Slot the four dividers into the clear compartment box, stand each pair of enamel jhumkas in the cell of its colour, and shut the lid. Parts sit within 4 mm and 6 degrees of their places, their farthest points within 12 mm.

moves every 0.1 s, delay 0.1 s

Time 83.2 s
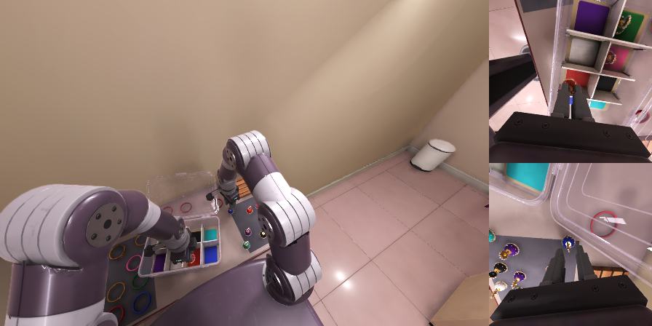C545 R484685356500600500434500575025e502568323 L449677298500600499486501599011e448555276

R501509498 L500521498
R500506498 L500516499
R500504499 L500510499
L500505499
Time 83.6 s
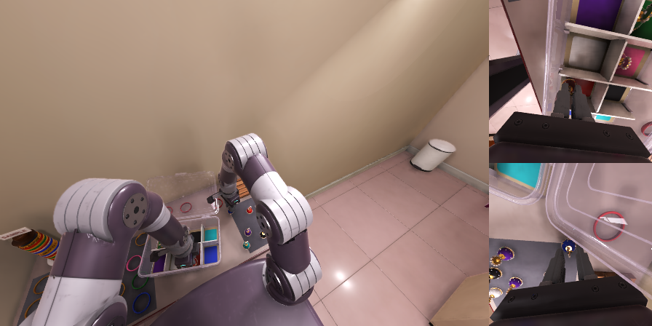C545 R484689356500600500434500575025e501570325 L449686297500600499486501599011e448561282

R500500499 L500503499
R500500499500500500476 L500501499500500500510
L500499499500500500505
hold
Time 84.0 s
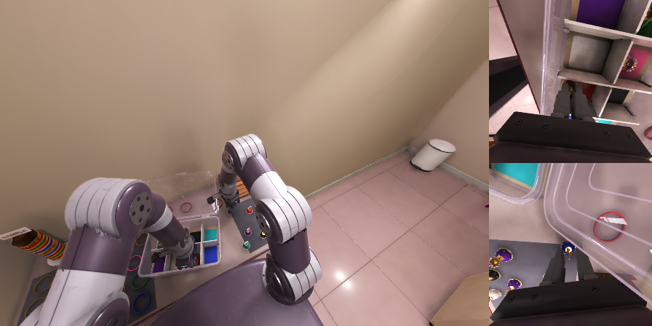C545 R484689356500600500434500575013e501571325 L449687297500600499486501599018e448562283

hold
R500498499 L500498499
R500494499 L500493499
R500489499 L500484499
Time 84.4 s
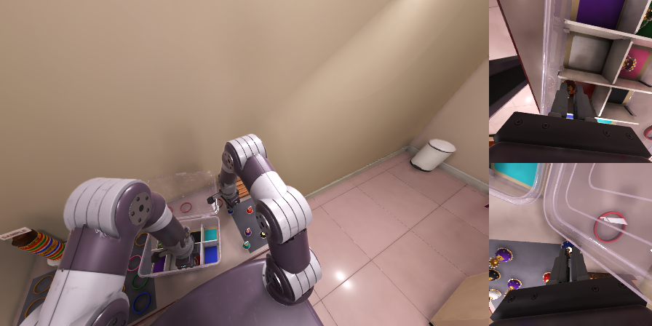C545 R484689356500600500434500575011e501570324 L449686297500600499486501599016e448560282

R500480499 L498470498
R500471498 L494458497500499500500
R501463493500501499500 L485455495500498500500
R500460487500502499500 L473460492500497500500
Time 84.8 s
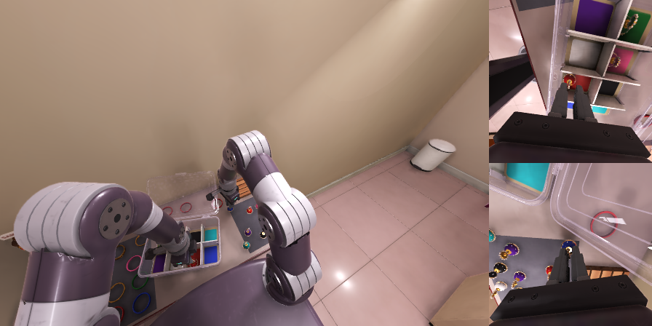C545 R484679355500600500434499575011e504562318 L447672297500600500485500599016e445549267

R499468479499504499500 L458473489500496500500
R499478472499506500500 L447486486499495500500
R498488464499508500500 L442495480499495501500
R497496455499510500500 L441499474500495501500
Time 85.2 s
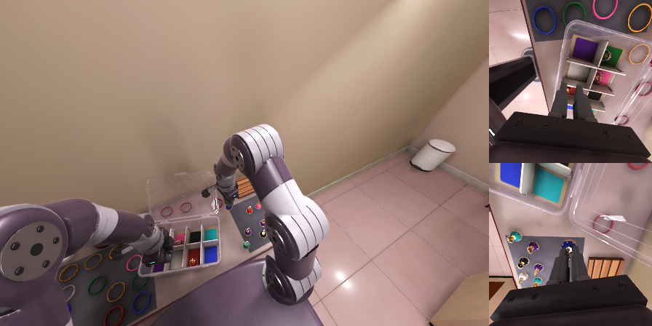C545 R484666346500600501440499580011e508553307 L427662292501600500478500598016e436545258

R494499451499512500500 L443500467500494501500
R491500450499513500500 L447499460499494502500
R489500451499514500500 L453499453499494502500
R487500453499514500500 L459500448499494502500
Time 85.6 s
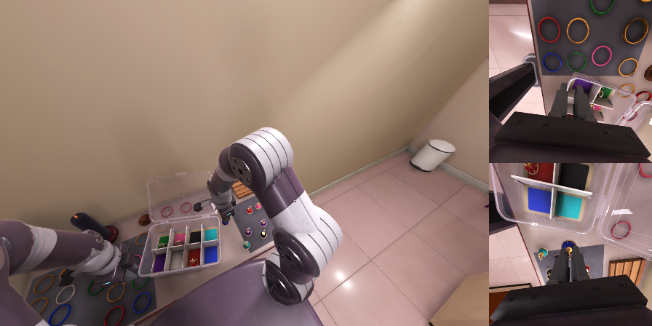C545 R480666325501600501455500589011e507550296 L403662277502600501470500595016e426544250

R485500459499513500500 L467500445499494502500
R485500465499513500500 L474500445499494501500
R486500471499511500500 L481500450498495501500
R487500476499509501500 L486500457498496501500
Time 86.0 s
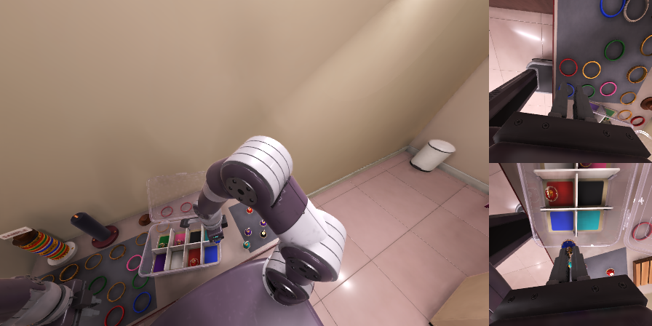C545 R474666309502600501474500596011e505549289 L389662254501600502461499592016e421545241

R489500482499508501500 L490499465499496501500
R491500486499506500500 L493499472499497501500
R494500491500504500500 L496499481
R497500495500502500500 L498500489
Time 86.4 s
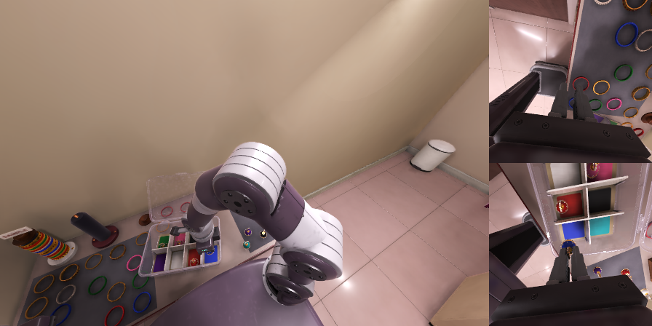C545 R469666302502600500484500599011e503549287 L385662240501600501457499590016e420545236

R499500498 L499500495
L500499498499499500500
hold
hold
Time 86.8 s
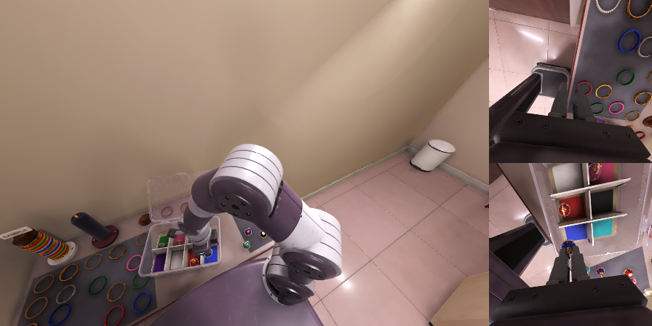C545 R468666301502600500485500599011e502550287 L384662238501600500456500590016e419545236

hold
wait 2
R502500501 L502499502
hold
hold
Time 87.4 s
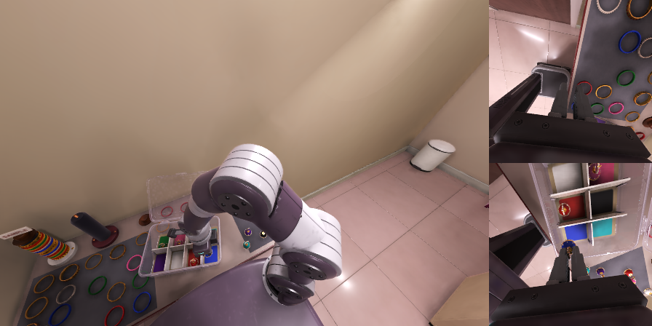C545 R468666301502600500485500599011e502550287 L384662238501600500456500590016e420545236

hold
R501506500500501501500
R501515500
R500524500500500501500
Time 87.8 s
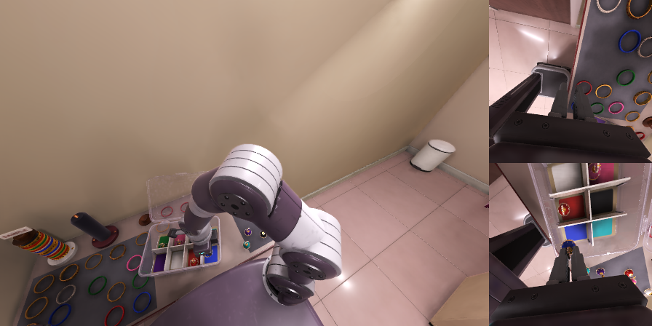C545 R468668301501600500486500599011e500551288 L384662238501600500456500590016e420545236

R500530500
R500530500
R501527500
R501521500
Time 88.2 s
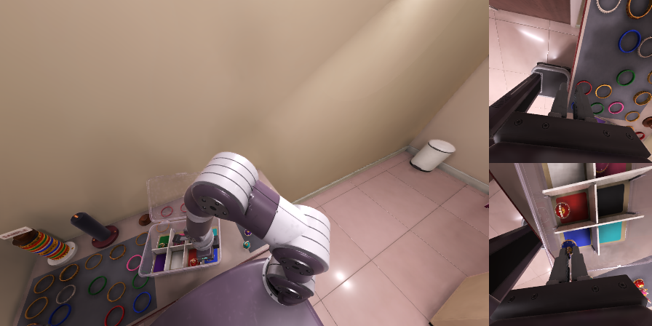C545 R468681301501600500486500599011e491559291 L384662238501600500456500590016e420545236

R501516500
R501510500500500501500
R501506500
hold
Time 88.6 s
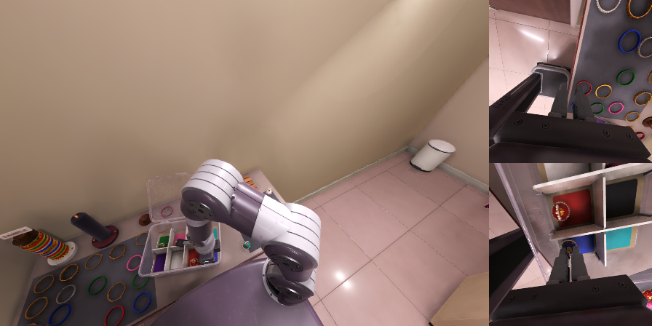C545 R468688301500600500486500599011e487563293 L384662238501600500456500590016e420545236

R501500500500500500510
R501500500500500500505
hold
hold
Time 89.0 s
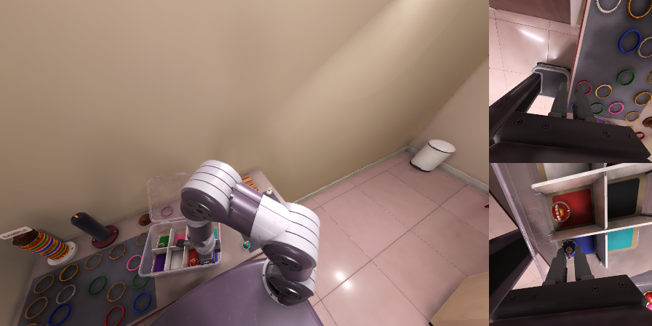C545 R468688301500600500486500599016e487564293 L384662238501600500456500590016e420545236

R501498500
R501493500
R501486500
R503475501
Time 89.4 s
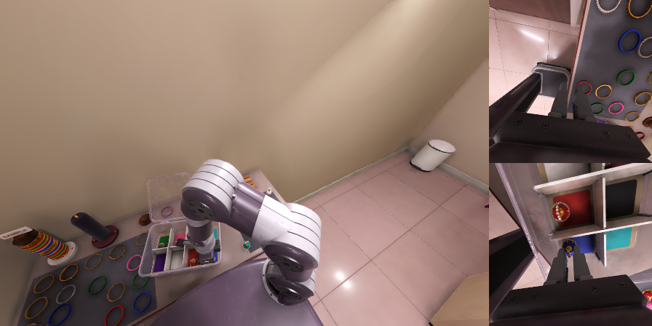C545 R468685301500600500486500599016e489561292 L384662238501600500456500590016e420545236

R504465503
R510468506
R517478511500499500500
R526488520500495500500
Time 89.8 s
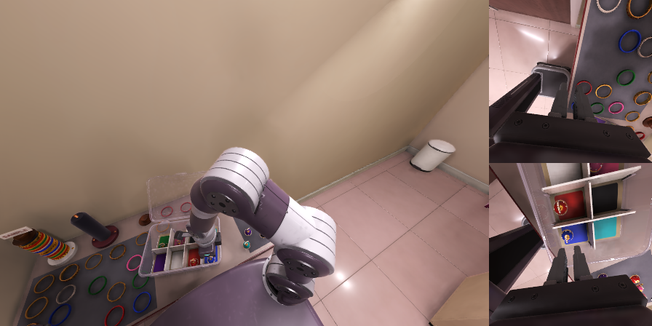C545 R472672304499600500485500599016e500552290 L384662238501600500456500590016e420545236

R535496527500490499508
R541500531501483499500
R543501533501477500500
R542500531501475499500
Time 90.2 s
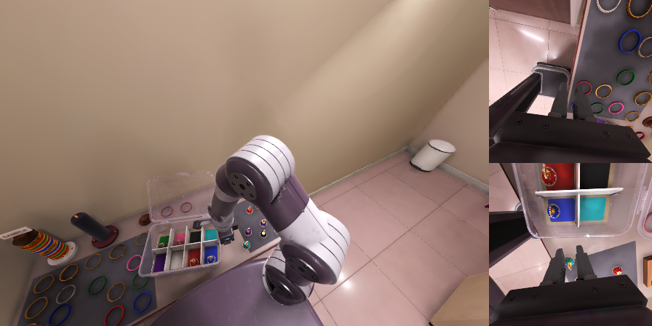C545 R488671316499600500462500592024e510550296 L384662238501600500456500590016e420545236

R538501528501475499500
R532504524501478499500
R527507520502482499500
R519512514502487499500
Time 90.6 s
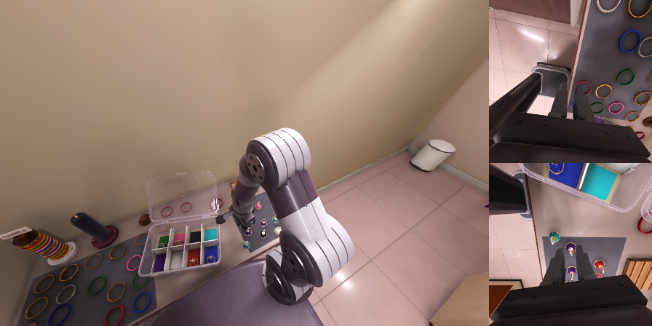C545 R502673326498600500434499575024e516551302 L384662238501600500456500590016e419545236

R512515509501491499500
R507513505
R503509502
hold
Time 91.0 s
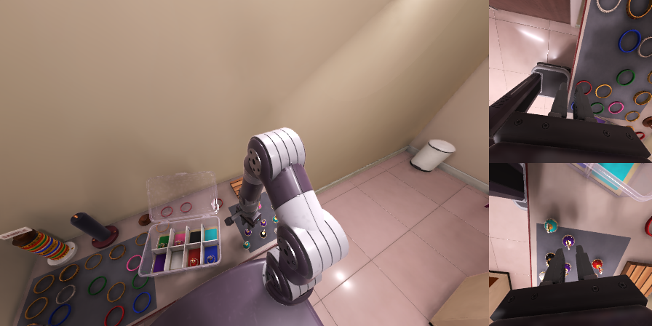C545 R505679329499600500428499570024e515555307 L384662238501600500456500590016e419545236

hold
R501500500
R501500500500499500500
hold
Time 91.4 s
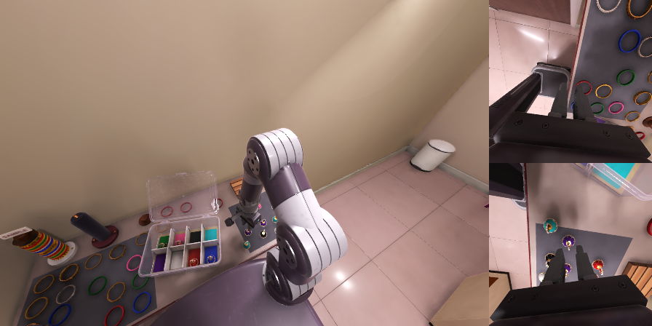C545 R505679329499600500428499569024e515555308 L384662238500600500456500590016e419545236

hold
R501504499
R501510499
R501514499500499499500
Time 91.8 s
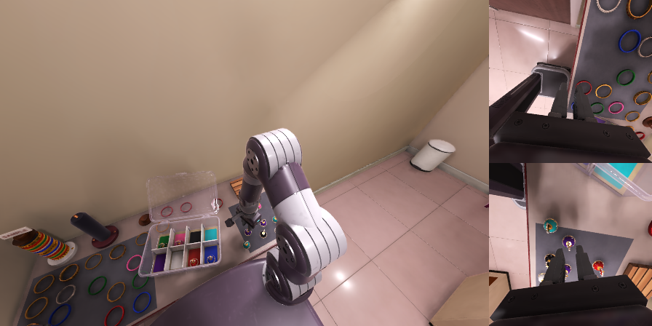C545 R505681329499600500428499569024e514557310 L384662238500600500456500590016e419545236

R501516499
R500515500
R500512500
R501507500
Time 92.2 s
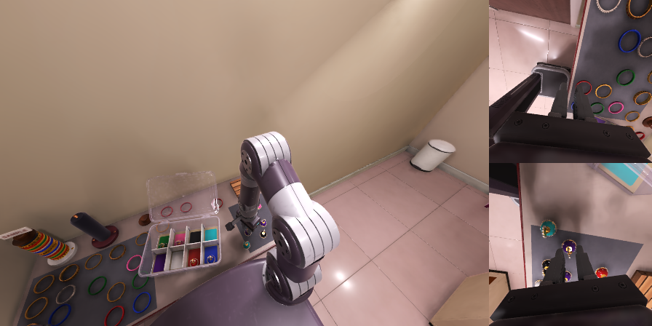C545 R505688328500600500427500568024e511562314 L384662238500600500456500590016e420545236

R501503499
R501501499
R500500500500500500476
R500500500
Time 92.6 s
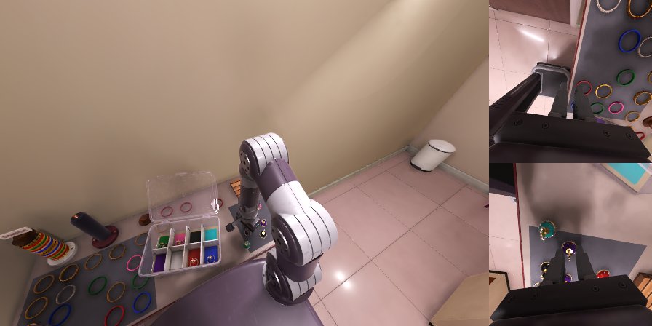C545 R505689328500600500427500568023e511563315 L384662238500600500456500590016e419545236

hold
hold
R501499499
R501493499
R501484500
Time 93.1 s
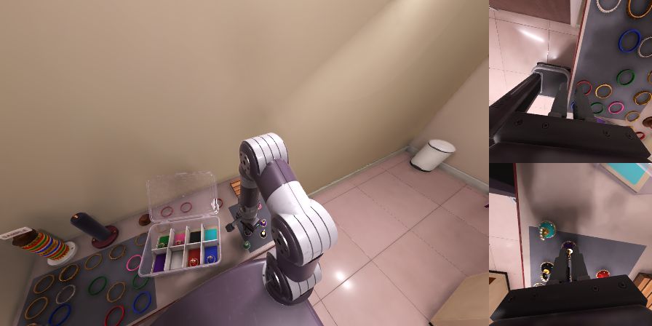C545 R505688328500600501427500568011e511562314 L384662238501600500456500590016e419545236

R499470499
R495458497500501500500
R485458492499504500500
R473464488499507500500
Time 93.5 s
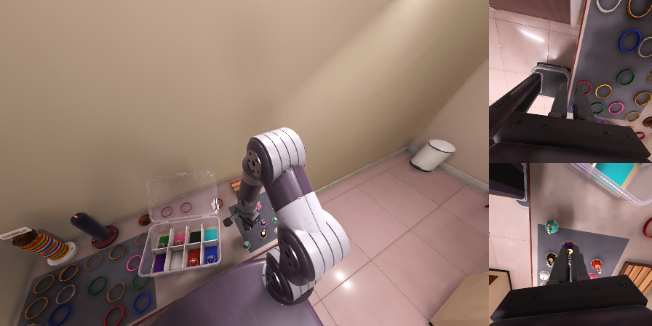C545 R502672327500600501429500570011e515551301 L384662238500600500456500590016e419545236

R459477483499509500500
R448490478499511500500 L500500500
R442497477499513501500
R439499475499513502500
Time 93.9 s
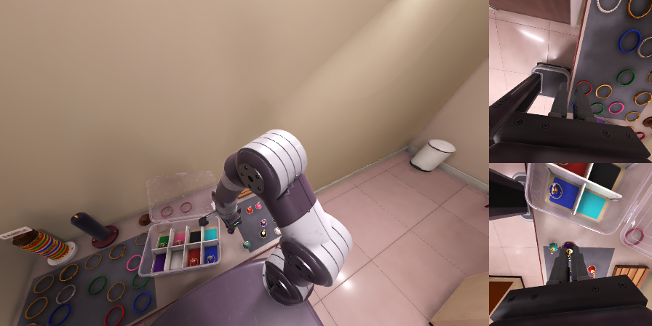C545 R481666319502600501441500581011e508549294 L384662238500600500456500590016e419545236

R439499474499513502500
R440499474499514501500
R439500474499514501500
R440500475499513502500
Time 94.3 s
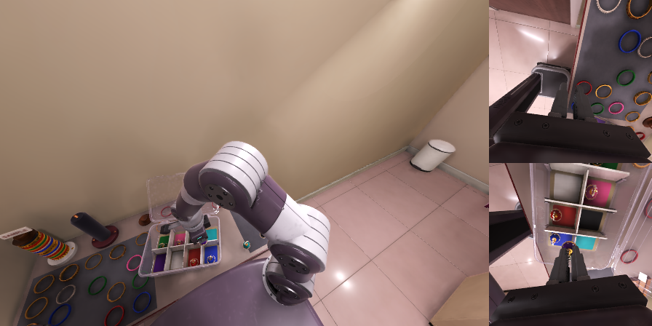C545 R454666308502600501459500591011e493554291 L384662238500600500456500590016e420545236

R441499475499513502500
R446499477499512501500
R452500479500511501500
R459500482500509501500
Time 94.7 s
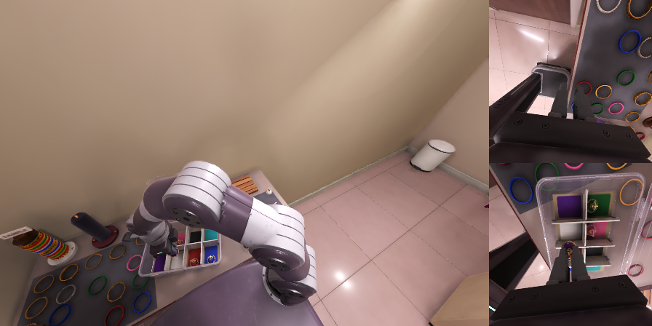C545 R430666298502600500476500597011e480561287 L384662238500600500456500590016e420545236

R468499486500507501500
R475500489500506501500
R483500493500504501500
R490499496500503501500
